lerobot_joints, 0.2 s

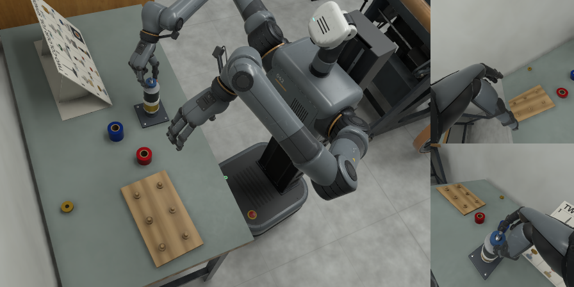R joints 123 126 -120 129 109 -53 13, 462 -346 982, -11 29 -95, 97 25 -4, 19, tips 17 22 123, 26 70 125, 6 45 64, -14 43 56. L joints 110 49 -54 80 -101 102 -128, 534 12 1235, 0 0 -100, -100 0 0, 96, tips 17 13 122, 29 -106 123, 6 -107 125, -18 -107 121. Torso joints 560. Base. Camera 870 414 2058, -38 -35 -86, -82 55 14
{"right_j1.pos": 122.8, "right_j2.pos": 126.2, "right_j3.pos": -120.0, "right_j4.pos": 129.4, "right_j5.pos": 109.1, "right_j6.pos": -53.3, "right_j7.pos": 12.6, "right_grip.pos": 20, "right_thumb_x.pos": 17.0, "right_thumb_y.pos": 22.1, "right_thumb_z.pos": 123.5, "right_index_x.pos": 25.6, "right_index_y.pos": 69.7, "right_index_z.pos": 124.8, "right_middle_x.pos": 5.6, "right_middle_y.pos": 45.1, "right_middle_z.pos": 63.6, "right_ring_x.pos": -13.6, "right_ring_y.pos": 43.2, "right_ring_z.pos": 56.5, "left_j1.pos": 109.5, "left_j2.pos": 49.4, "left_j3.pos": -54.0, "left_j4.pos": 79.6, "left_j5.pos": -100.6, "left_j6.pos": 102.5, "left_j7.pos": -128.0, "left_grip.pos": 100, "left_thumb_x.pos": 16.9, "left_thumb_y.pos": 12.6, "left_thumb_z.pos": 122.0, "left_index_x.pos": 29.1, "left_index_y.pos": -106.0, "left_index_z.pos": 123.5, "left_middle_x.pos": 5.6, "left_middle_y.pos": -106.9, "left_middle_z.pos": 124.6, "left_ring_x.pos": -18.0, "left_ring_y.pos": -107.0, "left_ring_z.pos": 121.0, "t1.pos": 559.7, "forward.pos": 0.0, "left.pos": 0.0, "turn_left.pos": 0.0}

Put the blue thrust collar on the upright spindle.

{"right_j1.pos": 121.6, "right_j2.pos": 126.0, "right_j3.pos": -120.8, "right_j4.pos": 130.0, "right_j5.pos": 108.2, "right_j6.pos": -51.3, "right_j7.pos": 12.4, "right_grip.pos": 19, "right_thumb_x.pos": 17.0, "right_thumb_y.pos": 21.1, "right_thumb_z.pos": 123.5, "right_index_x.pos": 25.6, "right_index_y.pos": 70.7, "right_index_z.pos": 124.8, "right_middle_x.pos": 5.6, "right_middle_y.pos": 45.2, "right_middle_z.pos": 63.6, "right_ring_x.pos": -13.5, "right_ring_y.pos": 43.3, "right_ring_z.pos": 56.5, "left_j1.pos": 109.5, "left_j2.pos": 49.4, "left_j3.pos": -54.0, "left_j4.pos": 79.6, "left_j5.pos": -100.6, "left_j6.pos": 102.5, "left_j7.pos": -128.0, "left_grip.pos": 100, "left_thumb_x.pos": 16.8, "left_thumb_y.pos": 12.6, "left_thumb_z.pos": 122.0, "left_index_x.pos": 29.1, "left_index_y.pos": -106.0, "left_index_z.pos": 123.5, "left_middle_x.pos": 5.6, "left_middle_y.pos": -106.9, "left_middle_z.pos": 124.6, "left_ring_x.pos": -18.0, "left_ring_y.pos": -107.0, "left_ring_z.pos": 121.0, "t1.pos": 559.8, "forward.pos": 0.0, "left.pos": 0.0, "turn_left.pos": 0.0}
